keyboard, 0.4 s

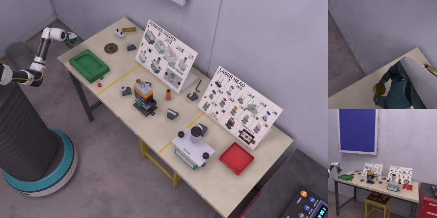R -641 1433 1472, 0 100 1, 27 0 96, 10, tips 15 30 124, 15 65 125, 7 44 64, -10 41 57, -21 40 52. Base. Camera 1503, 0 84 55, 100 0 0

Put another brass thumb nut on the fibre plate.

> r90 x10 ring 0 2 -1
